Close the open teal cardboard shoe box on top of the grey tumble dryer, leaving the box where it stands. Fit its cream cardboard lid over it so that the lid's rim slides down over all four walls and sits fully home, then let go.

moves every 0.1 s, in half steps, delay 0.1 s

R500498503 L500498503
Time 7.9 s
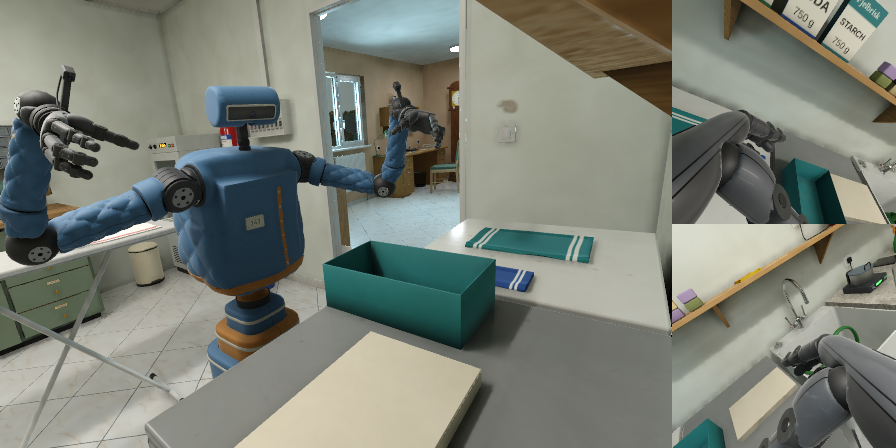C514 R406495400588547505501508400096t517487622i529606624m506607625r482607621e328541434 L554502497452541422412486546096t517513622i529394624m506393625r482393621e540549580

R502500499494498499500t500506502i499494501m500494500r501494500
R504506492489496499500t500511502i499489501m500488500r501488500
R508516478479494497500t500511501i499489501m500488500r501488500
R513528466465490495500t500512500i499488500m500488500r501489500
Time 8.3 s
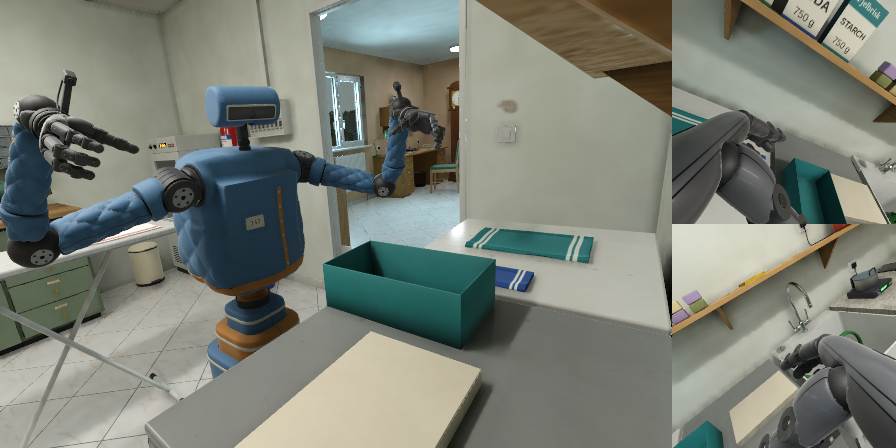C514 R407496398588546504503502400086t517495624i528597625m506599625r483598621e328542434 L554502497452541422412486546096t517513622i529394624m506393625r482393621e540549580

R518540459451486494500t500510500i499488500m500488500r501488500
R523548455441482491500t500511500i499489500m500488500r501488500
R524554457438480491500t500505500i500499500m500499500r501494500
R526558463438482491500t500517499i500493500m500497500r500496500
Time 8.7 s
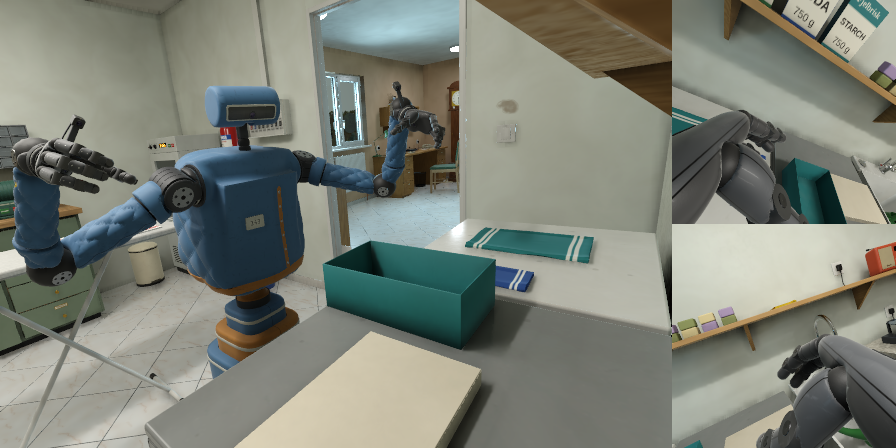C514 R412506388591542498515464408060t517508624i527584625m506585625r484584621e328557441 L554502497452541422412486546096t517513622i529394624m506393625r482393621e540549580

R537562467444488494500t500503500i500497500m500496500r500497500
R552568465453496500500t500502500m500495500
R568572463467502504500t500505500i500496500
R579576458478508508500t500499500i500499500m500499500e522506482
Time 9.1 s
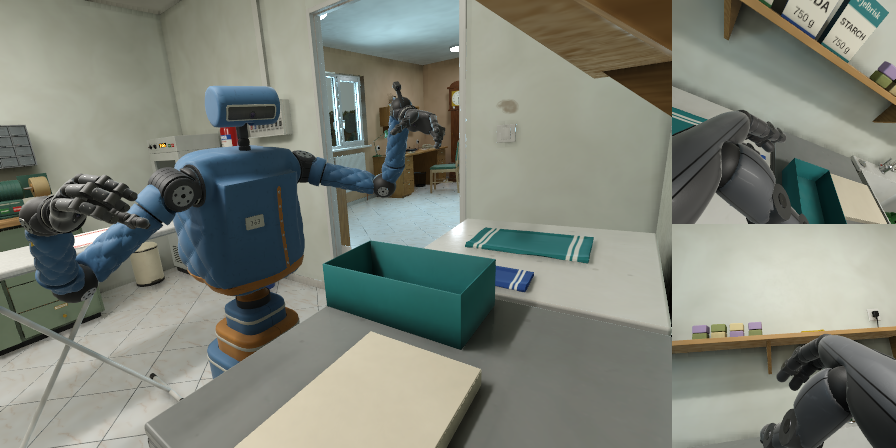C514 R422522379592538489520431430051t517514624i527581625m506582625r484581621e334570446 L554502497452541422412486546096t517513622i529394624m506393625r482393621e540549580

R587576455482512510500e528500472
R588576453483514511500i500502500e547510466
R590574452483514511500e571528467
R591572454486514511500e592540474
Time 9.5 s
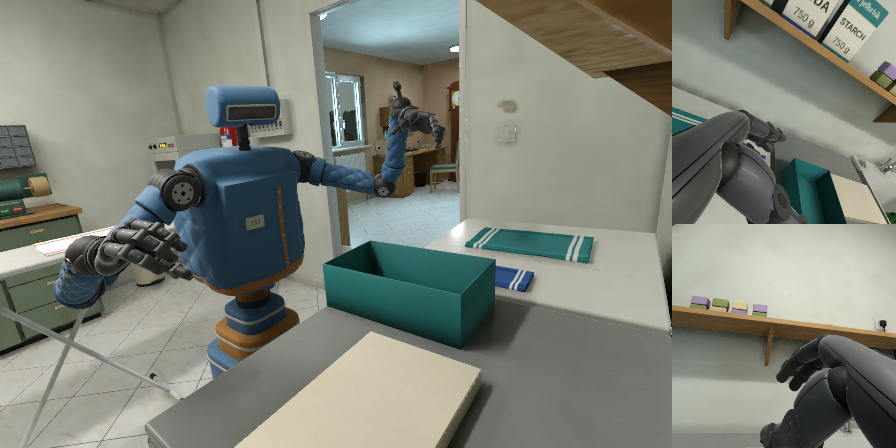C514 R441540368588542476520424438050t517514624i527580625m506581625r484581621e341572441 L554502497452541422412486546096t517513622i529394624m506393625r482393621e540549580

R597562454488514517500e612540475
R603548452491512523500e626528471
R608532452497512531500e634508465
R612518454502512537500e639486458
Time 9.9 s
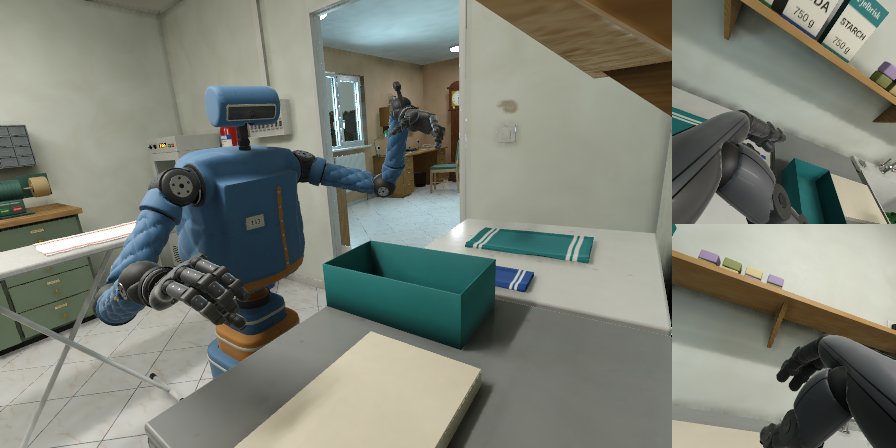C514 R461552358580549466524422443051t517513624i527580625m506581625r484581621e364580435 L554502497452541422412486546096t517513622i529394624m506393625r482393621e540549580

R611508455504512543500
R605502455507512546500
R595496458507514543500
R585498461506512542500
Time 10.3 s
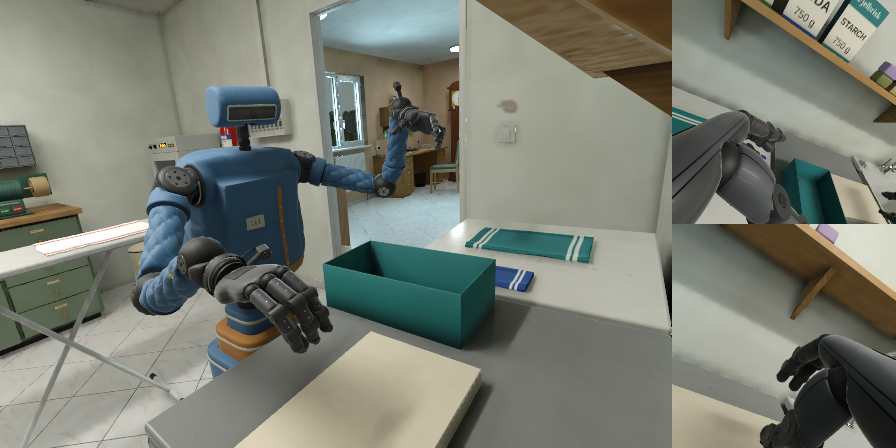C514 R488557347554575462544436437051t517513624i527580625m506581625r484581621e394572426 L554502497453541422412486546096t517513622i529394624m506393625r482393621e540549580

R571508467505510535500
R556518470503510526500
R538528477503506516500
R520532484502504506500
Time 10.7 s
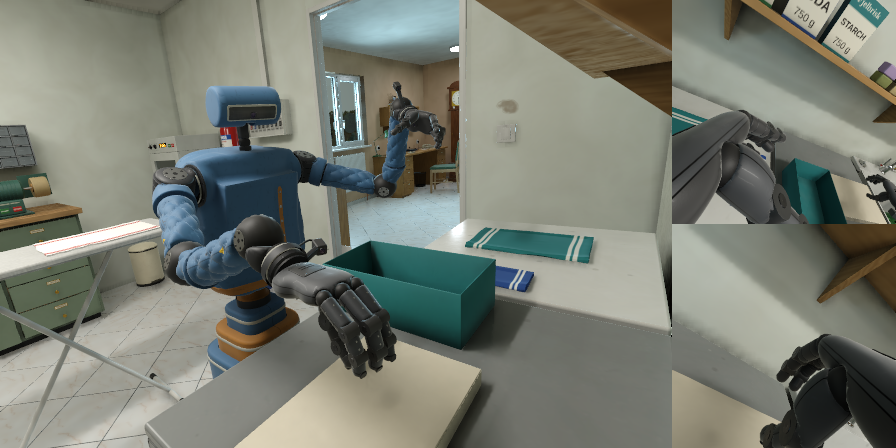C514 R503562339532586462554450433051t517513624i527580625m506581625r484581621e416556423 L554502497452541422412486546096t517513622i529394624m506393625r482393621e540549580

R508532488501502502500
R502522493
R499508498
R498500501500502500500
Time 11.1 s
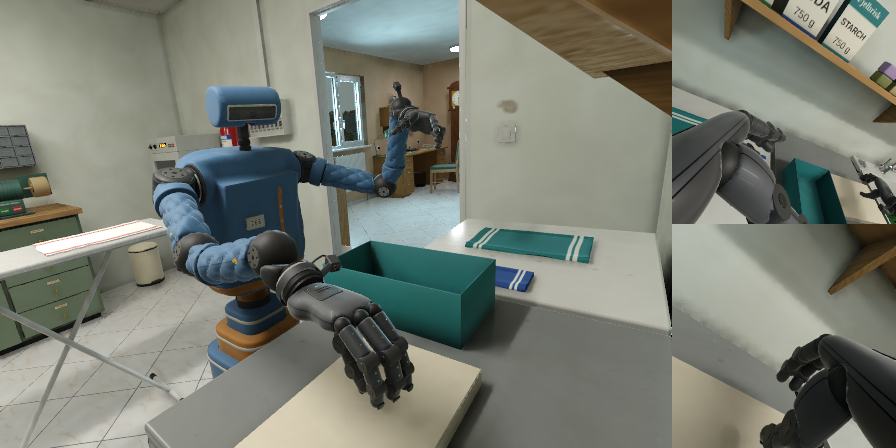C514 R506568337530587462555451432051t517513624i527580625m506581625r484581621e422552424 L554502497452541422412486546096t517513622i529394624m506393625r482393621e540549580

hold
hold
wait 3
R493494504
hold
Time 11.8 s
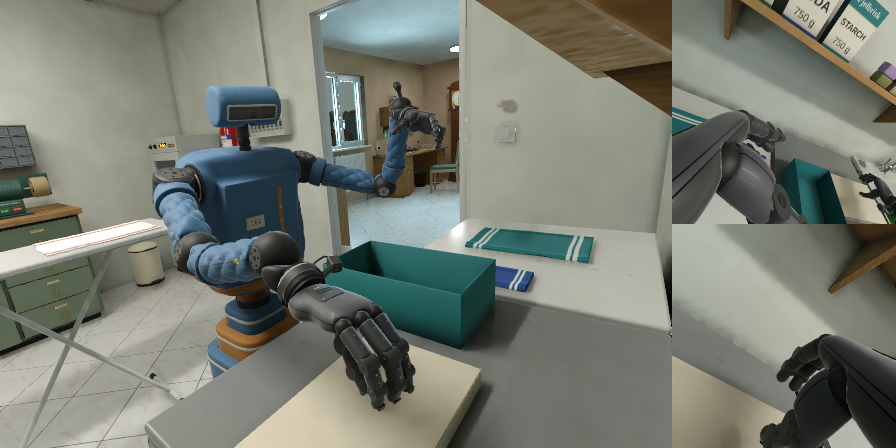C514 R506568337530587462554451431051t517513624i527580625m506581625r484581621e422551424 L554502497452541422412486546096t517513622i529394624m506393625r482393621e540549580

R495494504
hold
hold
R497502503
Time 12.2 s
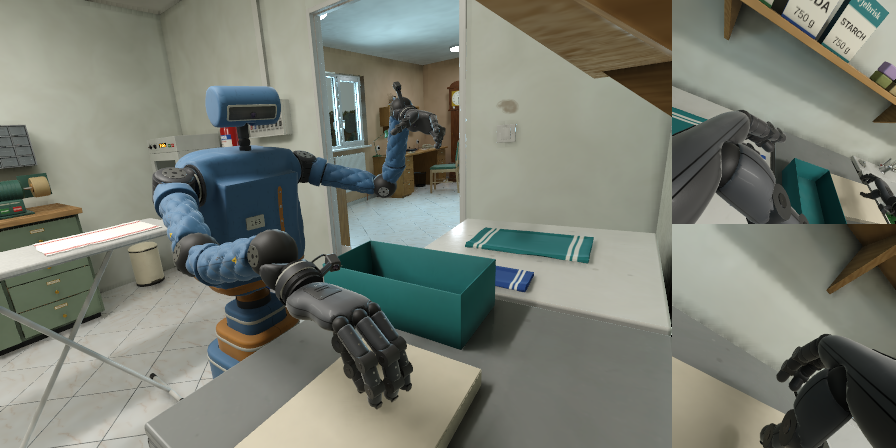C514 R505568337530587462554451431051t517513624i527580625m506581625r484581621e421552424 L554502497452541422412486546096t517513622i529394624m506393625r482393621e540549580

R497518503
R497536503
R500536503
R497526503
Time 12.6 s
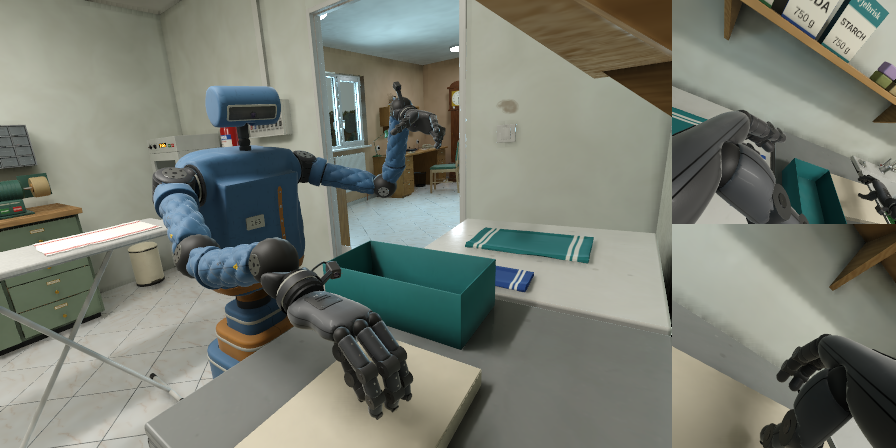C514 R505572337530587462554451431051t517513624i527580625m506581625r484581621e421553425 L554502497452541422412486546096t517513622i529394624m506393625r482393621e540549580

R491510508500498500500
R481508515501496502500t500499500
R469506525500494500500
R457504536500490500500t499494500
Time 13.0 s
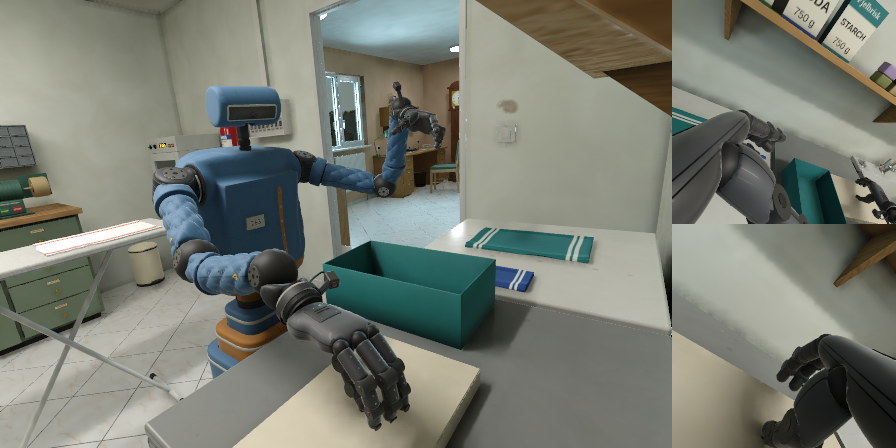C514 R504575338531587462555451432046t517518623i527580625m506581625r484581621e419557425 L554502497452541422412486546096t517513622i529394624m506393625r482393621e540549580

R446504542501488502500t499492500
R443504547501486502500
R444504549500486500500t499491501
R444504549503486500500t499491501
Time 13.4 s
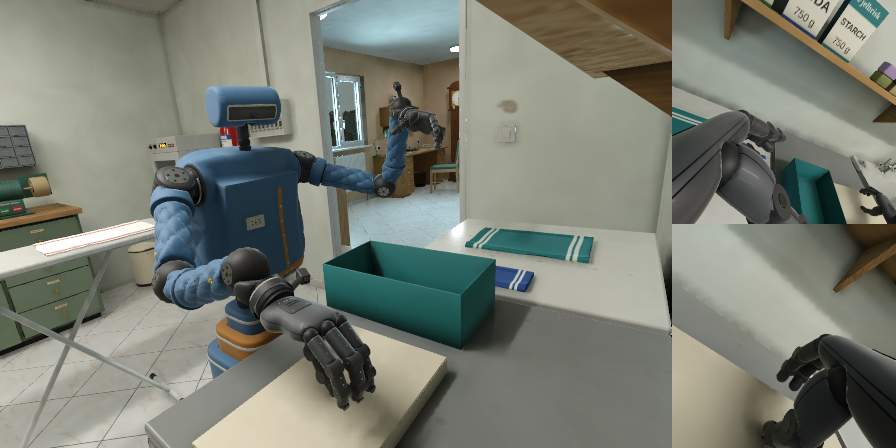C514 R494575347534587465561451437047t517517623i527580625m506581625r484581621e405567425 L554502497452541422412486546096t517513622i529394624m506393625r482393621e540549580

R443506550501486502500t499490501
R443506550501486502500t499490500
R443508550501486502500t499489500
R443508550501486502500
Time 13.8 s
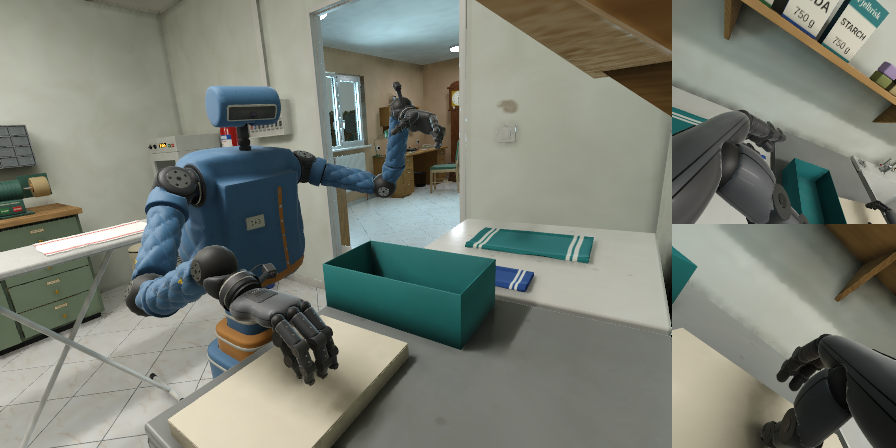C514 R483575357538587468567451444048t517516624i527580625m506581625r484581621e388573426 L554502497452541422412486546096t517513622i529394624m506393625r482393621e540549580

R444508551501486502500t499489500
R444508549501486502500t499488500
R449508545501486502500
R453508541501488502500t499487500
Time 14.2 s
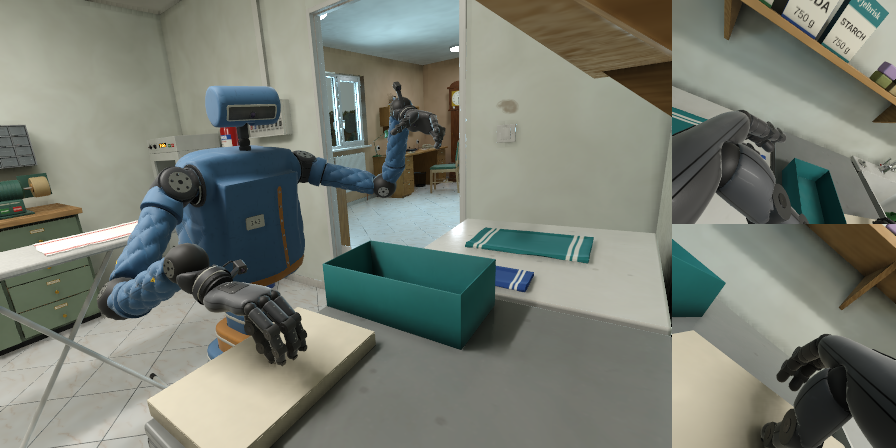C514 R471575368541587472572451451048t517516624i527580625m506581625r484581621e371575428 L554502497452541422412486546096t517513622i529394624m506393625r482393621e540549580

R464508532501492502500
R478506521501494502500t499486500
R489496512t499486499
R494486505
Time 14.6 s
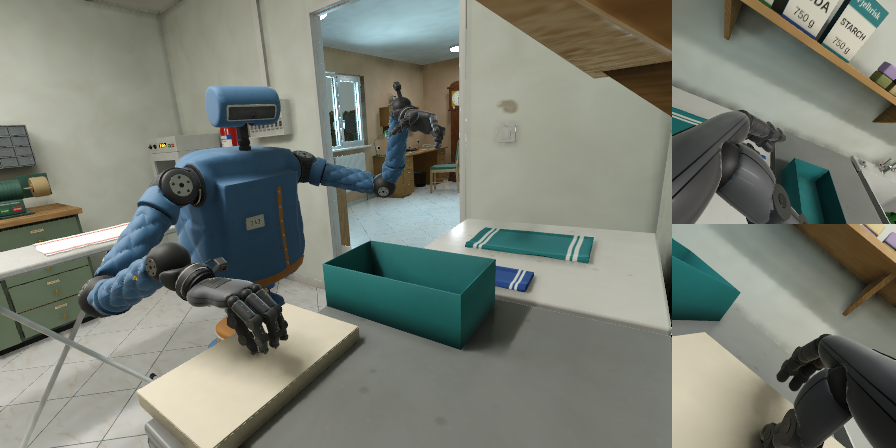C514 R464575374542587475575451456050t517514624i527580625m506581625r484581621e361573430 L554502497452541422412486546096t517513622i529394624m506393625r482393621e540549580

R493482504
R485478504499498496500t500498500
R468474508495496488500t501508501
R449472511490496482500t501510501
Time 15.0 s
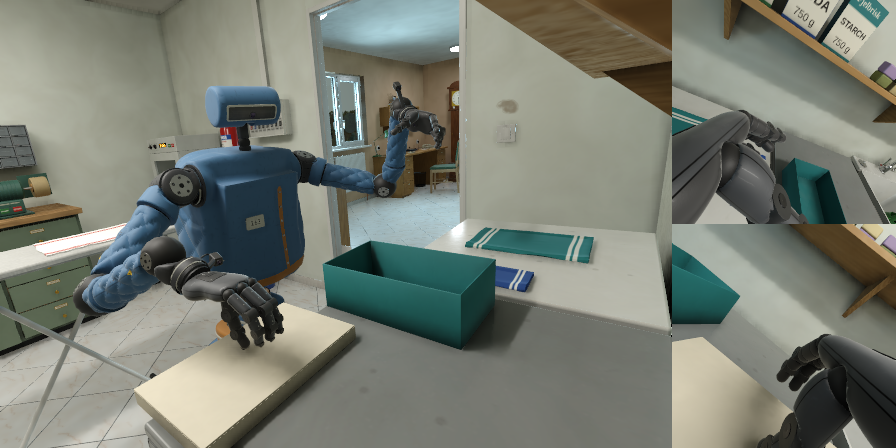C514 R462572375542587475575451456062t516502623i527580625m506581625r484581621e359572429 L554502497452541422412486546096t517513622i529394624m506393625r482393621e540549580

R429472514486494473500t501509500e438522554
R417478522481494467500e435536579
R424486537478502464500e445548597
R439494552476510465500e465558609
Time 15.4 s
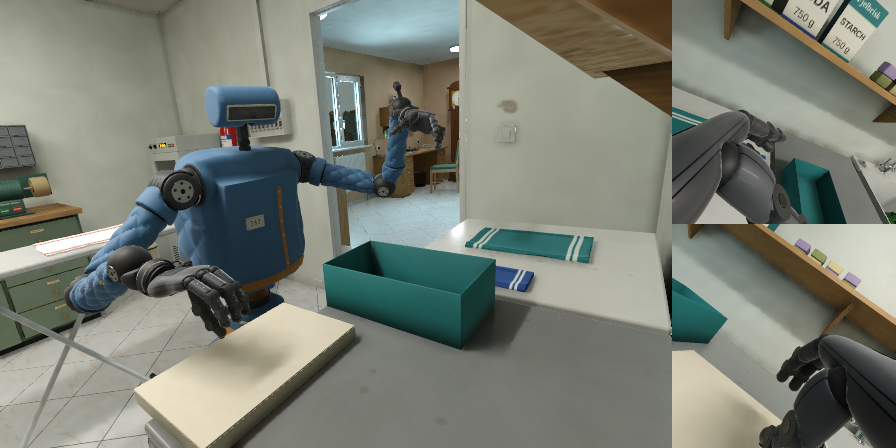C514 R448566378560574469565432466052t517512624i527580625m506581625r484581621e345576441 L554502497452541422412486546096t517513622i529394624m506393625r482393621e540549580

R463502569476520468500e503580630
R484506581477526469500e541590648
R496512586476530468500
R503520586475534469500
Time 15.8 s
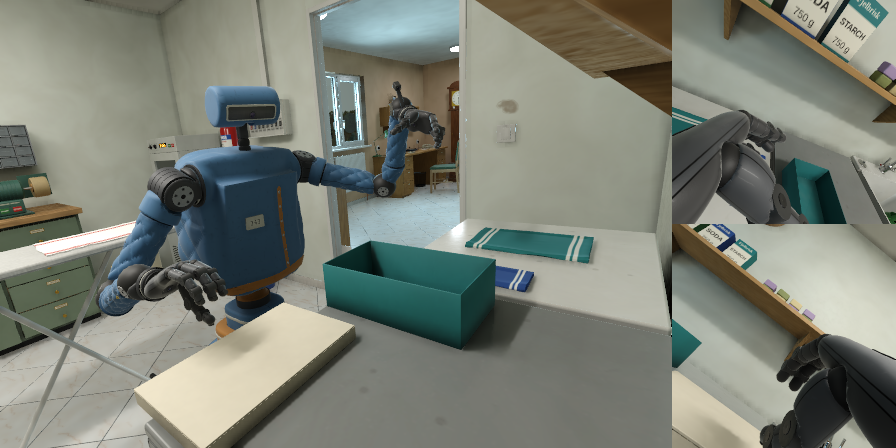C514 R439565391570549448541413473051t517513623i527580625m506581625r484581621e344592470 L554502497452541422412486546096t517513622i529394624m506393625r482393621e540549580

R508534576473536470500
R514552561472538472500
R516564544473536476500
R518566529475530482500
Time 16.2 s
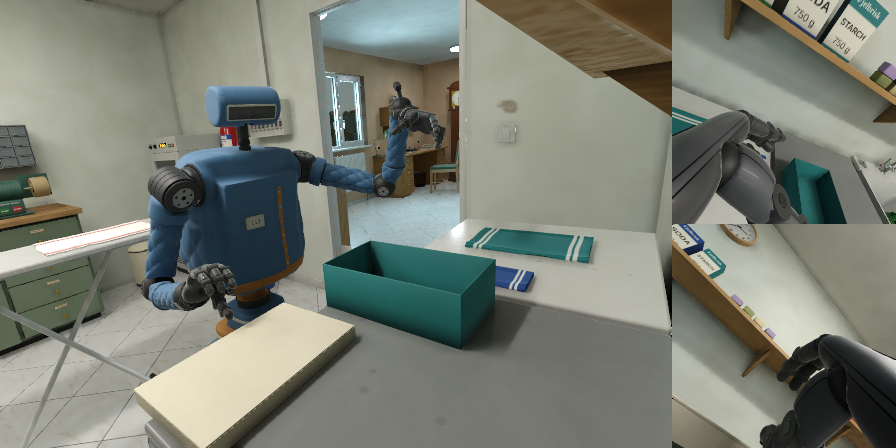C514 R440572407559520422513402485051t517513623i527580625m506581625r484581621e354599500 L554502497452541422412486546096t517513622i529394624m506393625r482393621e540549580

R517556517480524485500e538514492
R510538510487516490500e526512484
R503520503493508495500e515506487 L496496501
R500506500e508502494
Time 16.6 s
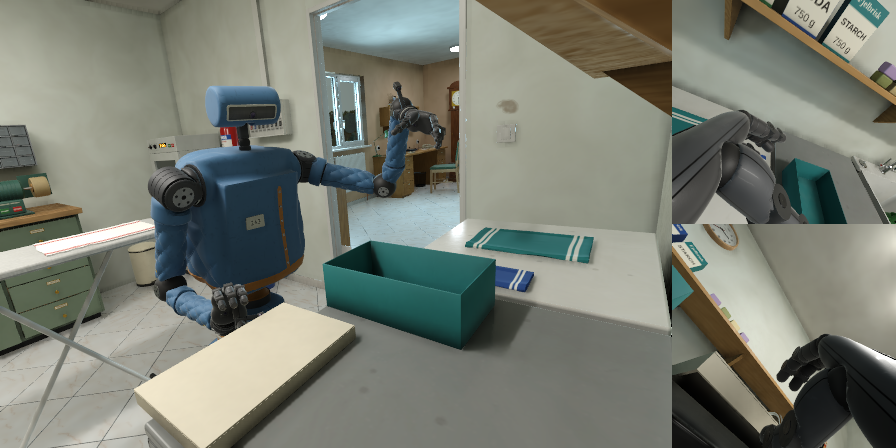C514 R444584411544501410501400499051t517513623i527580625m506581625r484581621e361601501 L555502497452541422412486546096t517513622i529394624m506393625r482393621e540549580

R500498500500500500500e503502497
Re500502497
R497498500
hold
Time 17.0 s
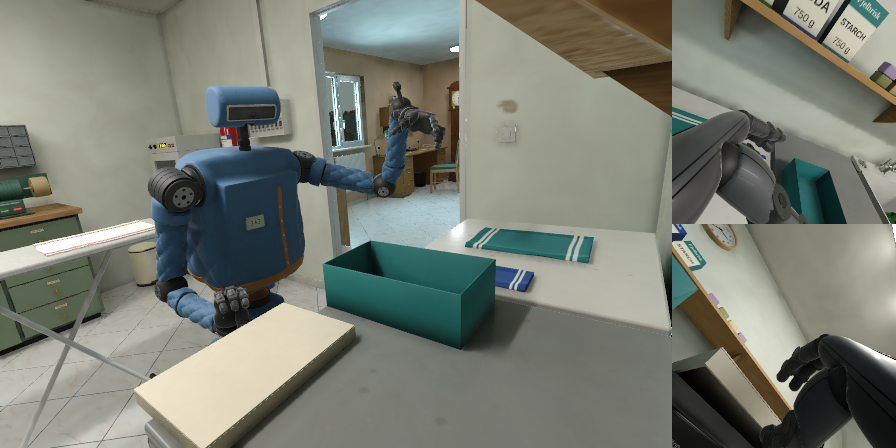C514 R444585411543500410500400500051t517513623i527580625m506581625r484581621e361602500 L554502497452541422412486546096t517513622i529394624m506393625r482393621e540549580

R504498486t500505500i500495500m500495500r500495500e506504479
R518498459500498500500e510506443
R525500446i500495500m500495500r500495500e511506421
R524500444500498500500t500504500i499494500m500495500r500495500e517504429
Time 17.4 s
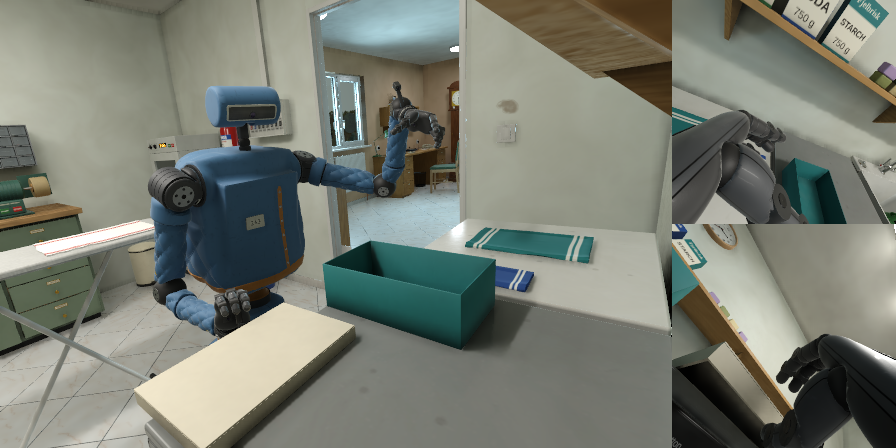C514 R446585407544500410500400500045t517516623i526577625m506577625r485577621e362602495 L554502497452541422412486546096t517513622i529394624m506393625r482393621e540549580

R520500455t500503500i499494500m500495500r500495500
R513498469t500504500i499494500m500495500r500495500
R508496481t500504500i499494500m500495500r500495500
R502496493500498500500t500504500i499494500m500495500r500495500
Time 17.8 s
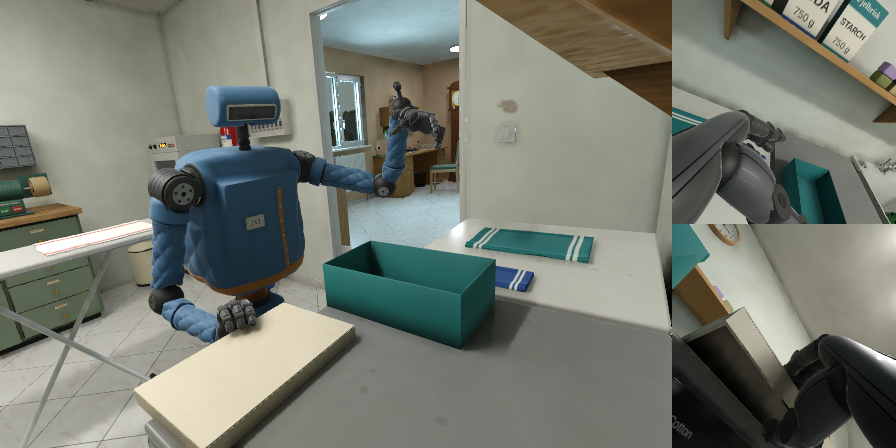C514 R451585397545500411500400500034t517520623i526570625m506572625r485571621e366603483 L554502497452541422412486546096t517513622i529394624m506393625r482393621e540549580

R500494500t500504500i499494500m500495500r500495500
R498492501t500504500i499494500m500495500r500494500
R498490501t500504500i499494500m500495500r500494500
R498488501t500504500i499493500m500495500r501494500
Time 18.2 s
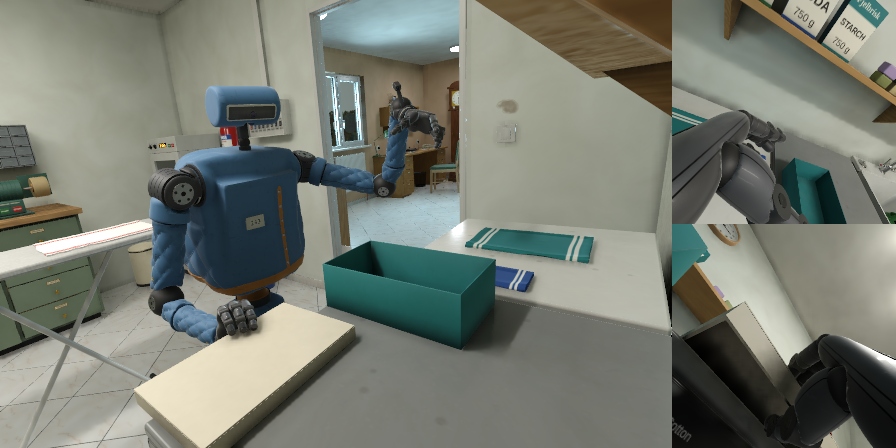C514 R451585396546500411500400500023t517524623i525563625m506566625r486565621e366603482 L554502497452541422412486546096t517513622i529394624m506393625r482393621e540549580

R498486501t500504500i499493500m500495500r501494500
R497486503t500504500i499493499m500495500r501494500
R497484503t500499500i500498499m500494500r501494500
R498484501m500494500r500499499
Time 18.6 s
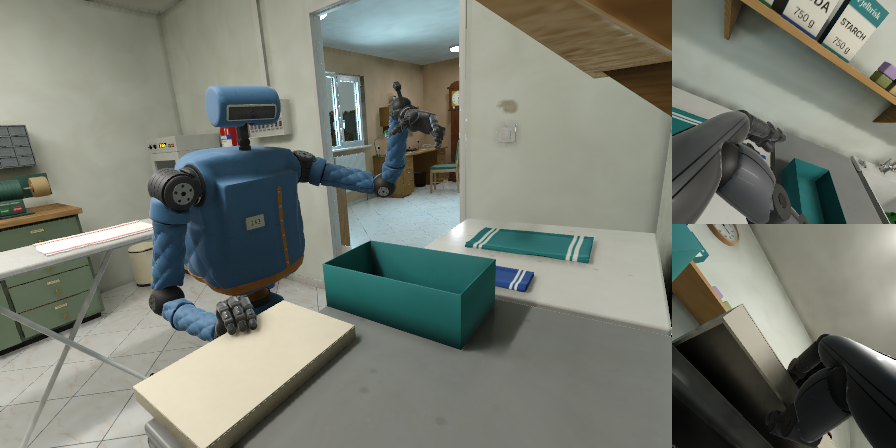C514 R451582396546500411500400500014t517528624i524557626m506560625r486558621e366603483 L554502497452541422412486546096t517513622i529394624m506393625r482393621e540549580

R498482501m500494500r500500499
R497480500t500505499i500498499m500499499r500498499
R497478500t501511498i500495499m500499499r500499500
R498476501t501516497i499492498m500498498e499500493
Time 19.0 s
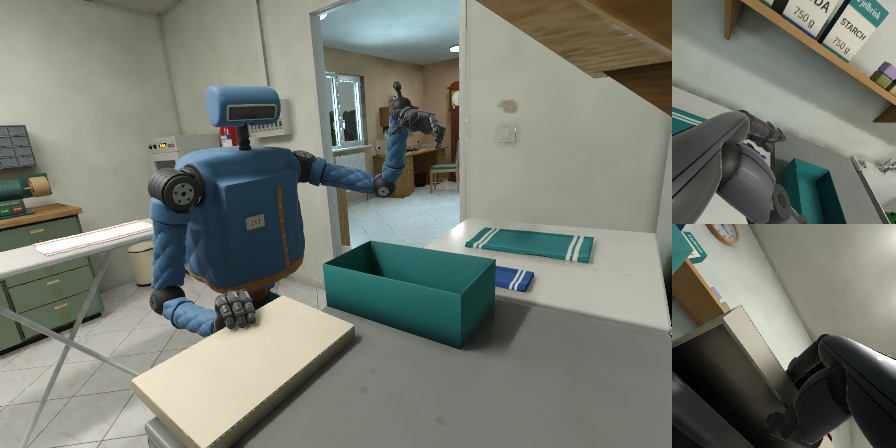C514 R451579396546500411500400500013t517526624i524556624m506555626r487557621e366603483 L554502497452541422412486546096t517513622i529394624m506393625r482393621e540549580

R498466501t501514496i499492497m500496497r500497499e496498485
R498450501t501511497i499491497m500494497r500495498e502500493
R498432501m500494497e509502495
R498414501t501506499e515502493
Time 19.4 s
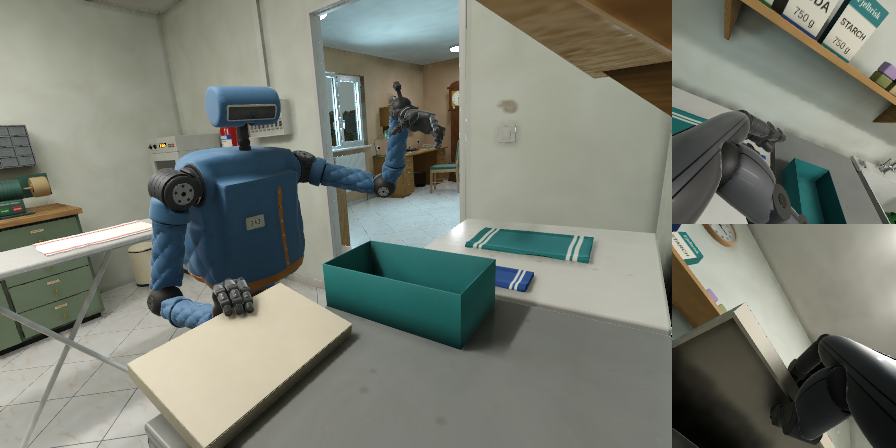C514 R451571396546500411500400500000t517536621i524551623m506554624r487556621e366603482 L554502497452541422412486546096t517513622i529394624m506393625r482393621e540549580

R505406503500494500500m500496499e518500480
R516406507497486500500t501508498i499492497e525502477
R529408513494476502500r500501500
R542412517491466502500
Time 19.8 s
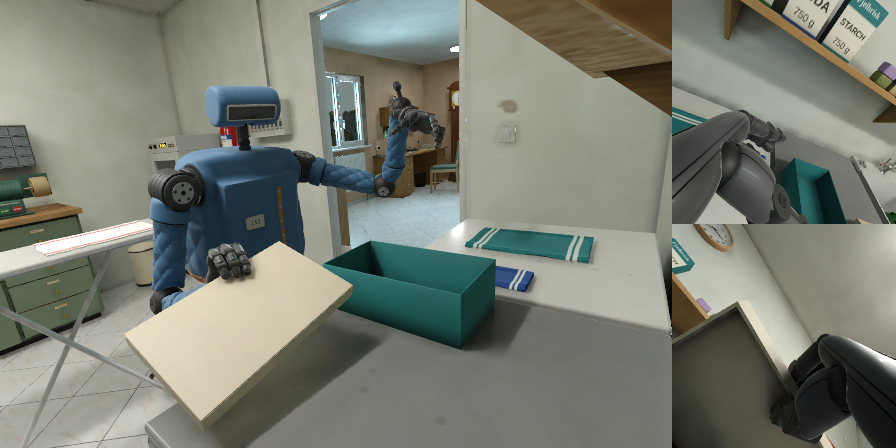C514 R454552396550500414500400501000t517536622i524551624m506552624r487553620e369603479 L554502497452541422412486546096t517513622i529394624m506393625r482393621e540549580

R552418519490458503500
R559424521490452503500
R558440520488454502500e461446361
R550462516490460503500e429418344
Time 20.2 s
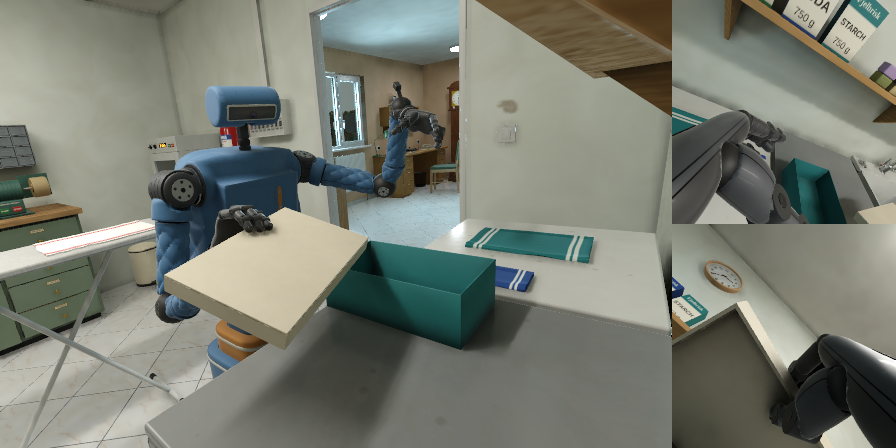C514 R466534401574496433502400508000t517535622i524551624m506552624r487554620e377602467 L554502497452541422412486546096t517513622i529394624m506393625r482393621e540549580

R544476516493464504500e441406362
R551482518491462502500e466392373
R561490520488454502500e488378378
R562498519488450505500e517388401
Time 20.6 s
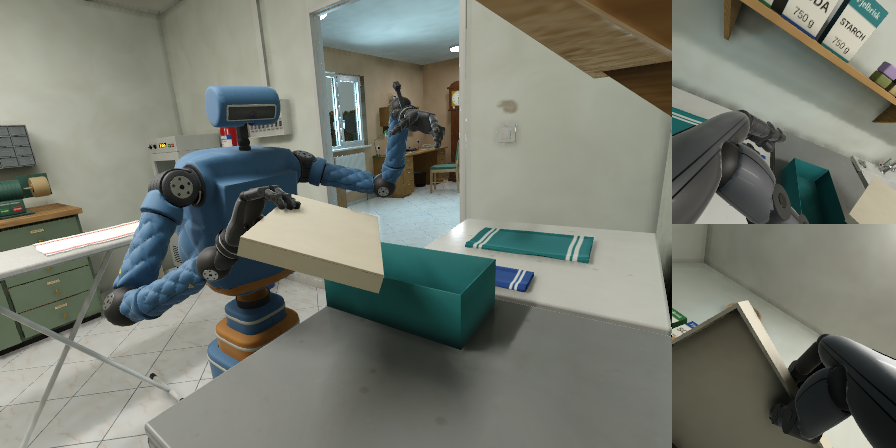C514 R479528405591494459500401515000t517535622i524551624m506552624r487554620e365582437 L554502497452541422412486546096t517513622i529394624m506393625r482393621e540549580

R562500519488450505500e545414429
R566500521490450503500e569432446
R570500523489448506500t500508498i499491497e587440457 L498498504
R570500523489448506500e601446469
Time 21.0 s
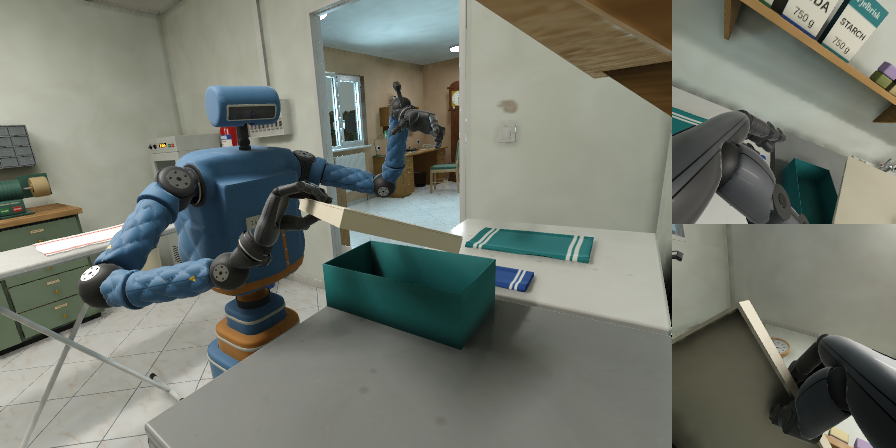C514 R494528410600494495495403524000t517535622i524551624m506552624r487554620e373562419 L554502497452541422412486546096t517513622i529394624m506393625r482393621e540549580

R569498524489450506500
R565498522491454505500
R555496520491460505500
R540496514493472504500
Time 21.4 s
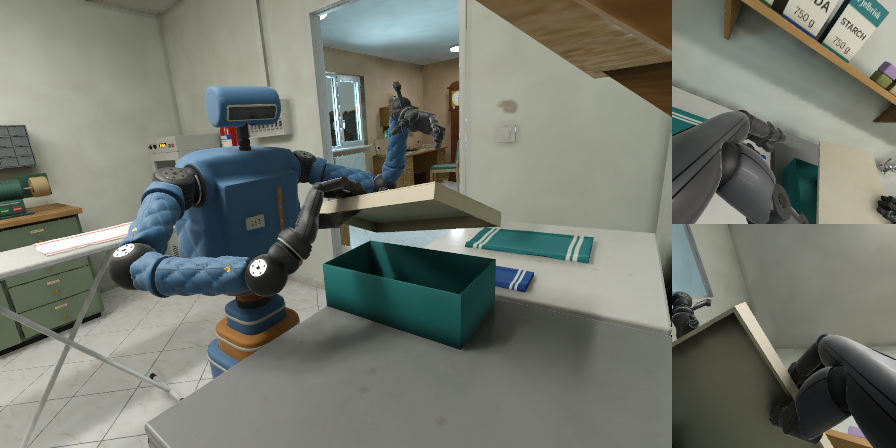C514 R509529416594499533489405528000t516535623i524550624m506551624r487554620e397551415 L554502497452541422412486546096t517513622i529394624m506393625r482393621e540549580

R523496509496482501500
R509496505
R503496503500498500500
L497496500
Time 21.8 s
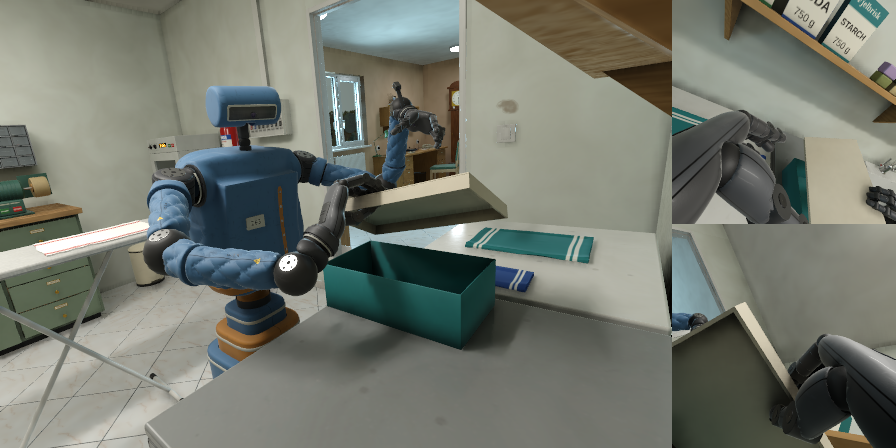C514 R515530418588502548486406530000t516535623i524550624m506551624r487554620e411547417 L554502497452541422412486546096t517513622i529394624m506393625r482393621e540549580

hold
hold
hold
R497502503503502503500
R497510503507502505500
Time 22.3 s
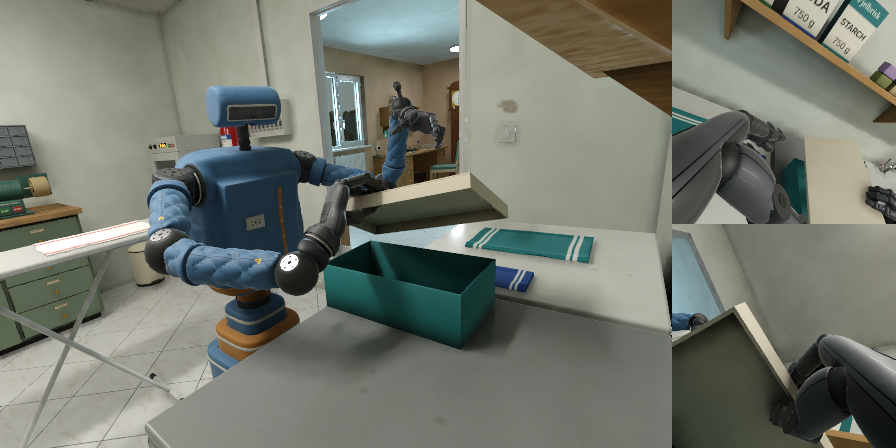C514 R516529418588502548486406530000t516535623i524550624m506551624r487554620e411547417 L554502497452541422412486546096t517513622i529394624m506393625r482393621e540549580

R496522501511502507500
R496530501515502511500
R497534503516504513500
R497536503516504513500
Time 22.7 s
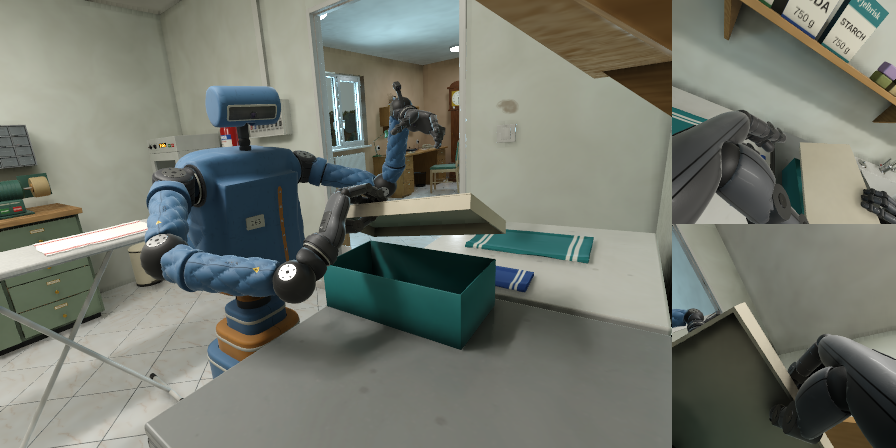C514 R516535418588504547493403523000t516535623i524550624m506551624r487554620e408550417 L554502497452541422412486546096t517513622i529394624m506393625r482393621e540549580

R496534501510502510500
R496530498505502503500t502509498i499492496m500498500
R496526498501500502500
R496520501
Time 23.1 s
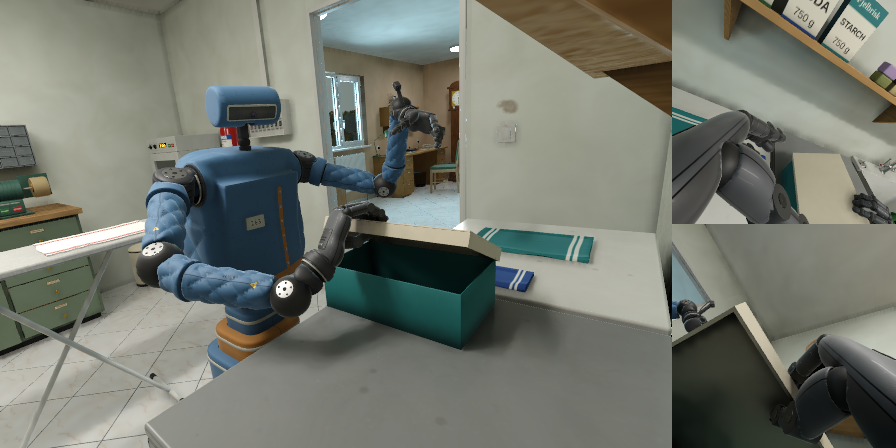C514 R515543418589506545500401514000t517535623i524549624m506552624r487554620e405554418 L554502497452541422412486546096t517513622i529394624m506393625r482393621e540549580

R497514503500500500500
R497508503
R498502501
R498498501
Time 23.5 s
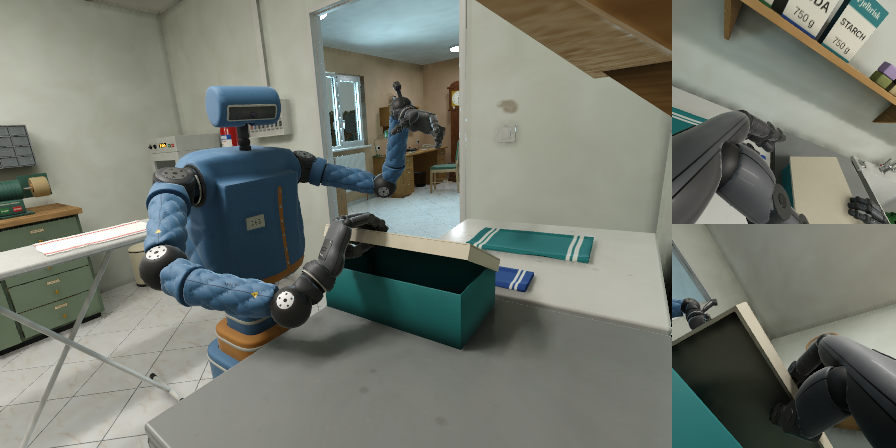C514 R515547418589507545500401514000t517535623i524550624m506552625r487555620e406556419 L554502497452541422412486546096t517513622i529394624m506393625r482393621e540549580

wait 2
Rt501504499i500495498m500499499
Rt500501500i500499500m500499500r500499500
Rt500499500i500501500m500501500r500501500
Rt500498500i500502500m500502500r500502500
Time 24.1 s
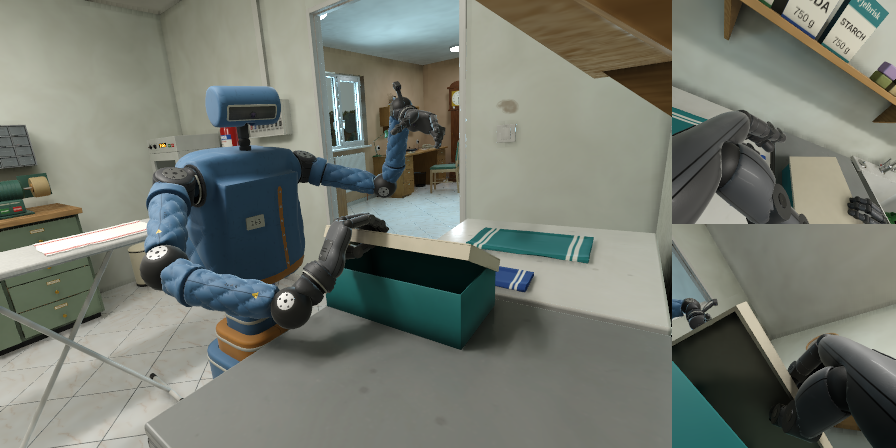C514 R515547418589507545500401514000t517535623i524550624m506552625r487555620e406556419 L554502497452541422412486546096t517513622i529394624m506393625r482393621e540549580

Rt500498500m500503500r500503500
Rt500497500i500503500m500503500r500503500
Rt500490500i501513500m500512500r499509500
Rt500483500i502518500m500512499r499513501
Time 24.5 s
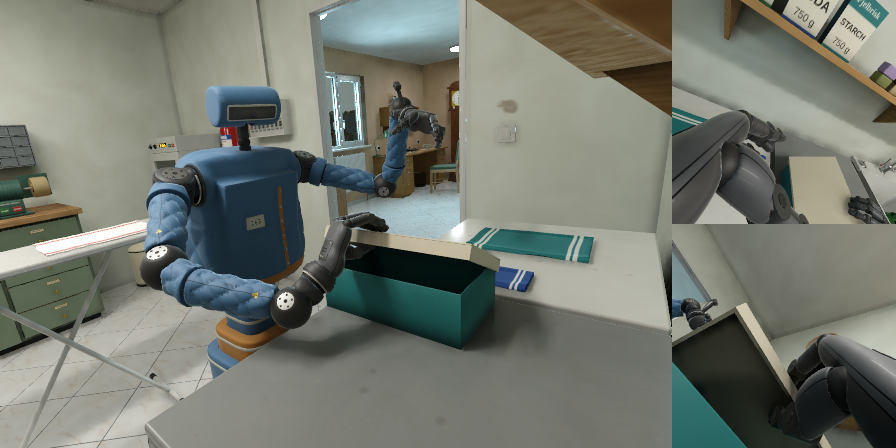C514 R515547418589507545500401514005t517532623i524553624m506555625r486557620e406556419 L554502497452541422412486546096t517513622i529394624m506393625r482393621e540549580

Rt500480500i502521500m500515499r498517501
Rt500482500i502520500m500515500r498518501
Rt500487500i501515500m500517500r499515500
Ri501509500m500514500
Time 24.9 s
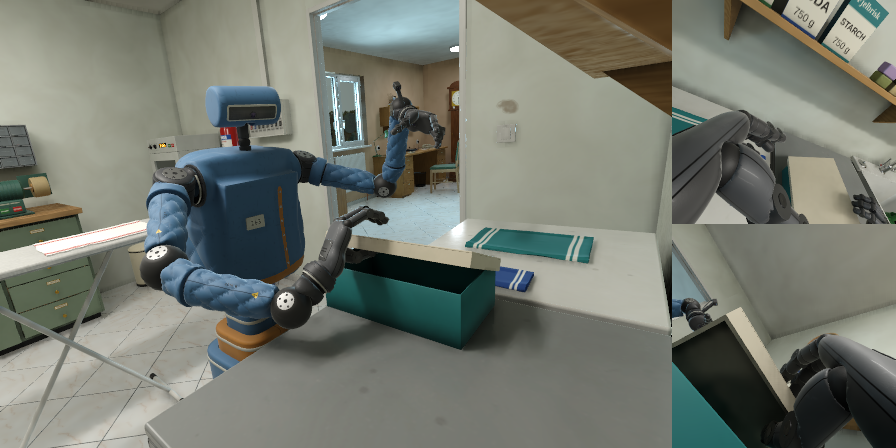C514 R515547418589507545500401514044t517512623i526575624m506571624r485575621e406556419 L554502497452541422412486546096t517513622i529394624m506393625r482393621e540549580

Rm500508500
hold
Ri500501500r500501500
hold
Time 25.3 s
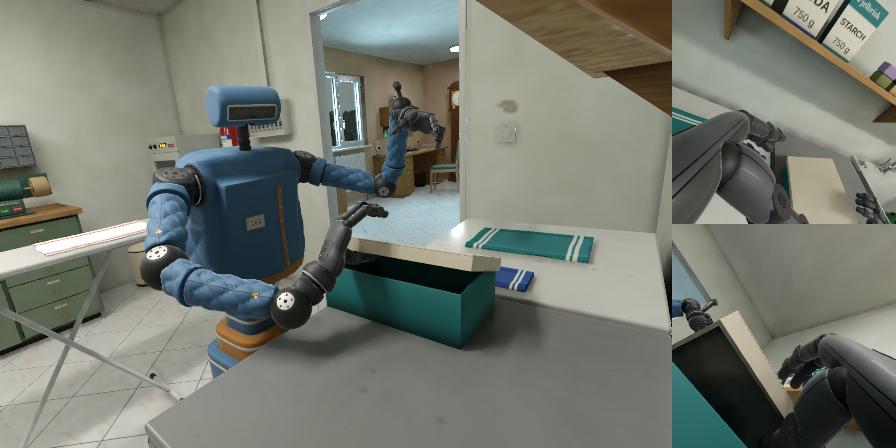C514 R515547418589507545500401514063t517504623i527584624m506584624r484584621e406556419 L554502497452541422412486546096t517513622i529394624m506393625r482393621e540549580

R496498501
R492498499501500502500
R486500496502500506500
R481502490504500507500
R477502485502502509500
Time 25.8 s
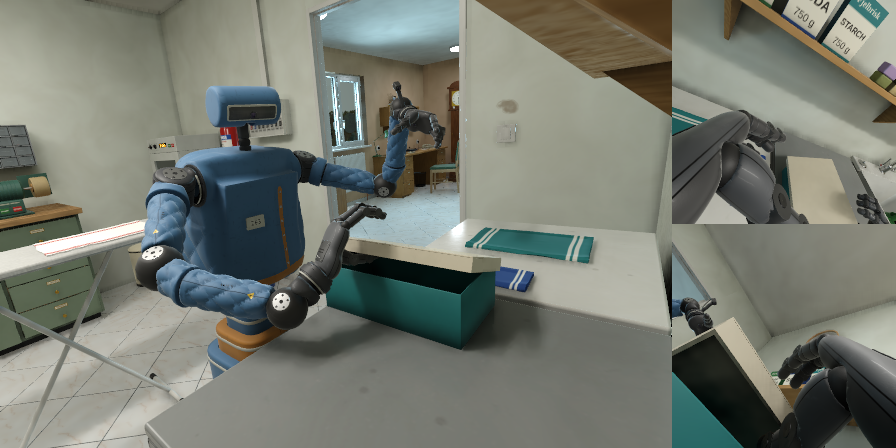C514 R513548417589509546503401513063t517504623i527584624m506584624r484585621e404556418 L554502497452541422412486546096t517513622i529394624m506393625r482393621e540549580

R475502485502502509500
R473502483502500509500t500501500
R475502482502500512500
R474500480500500513500
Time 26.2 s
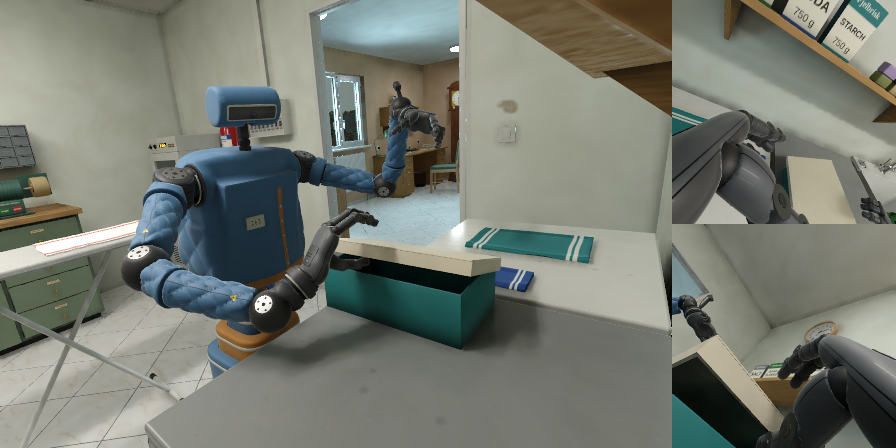C514 R508549413588514545510401511063t517504623i527584624m506584624r484585621e398554416 L554502497452541422412486546096t517513622i529394624m506393625r482393621e540549580

R472500479499500511500t500502500
R475500482499502508500t500503500
R483500488499502506500t500504500
R491500495499500506500
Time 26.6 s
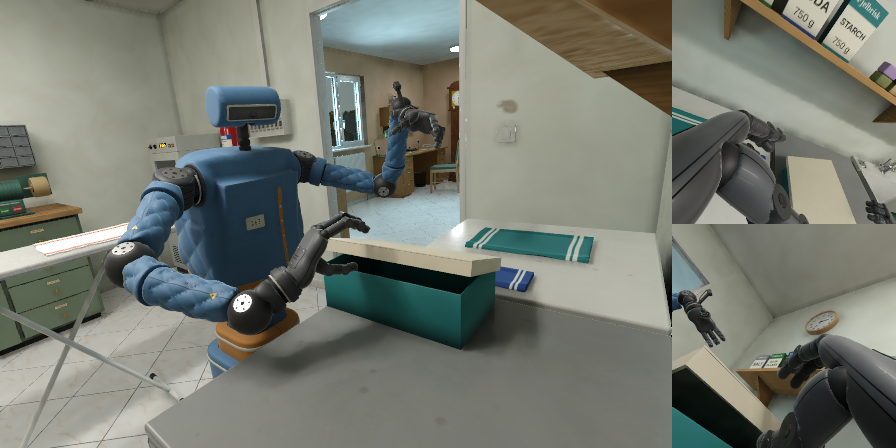C514 R503550408587521544518402511061t517507623i527584624m506584624r484585621e392551414 L554502497452541422412486546096t517513622i529394624m506393625r482393621e540549580

hold
R497496503500500500500
hold
hold
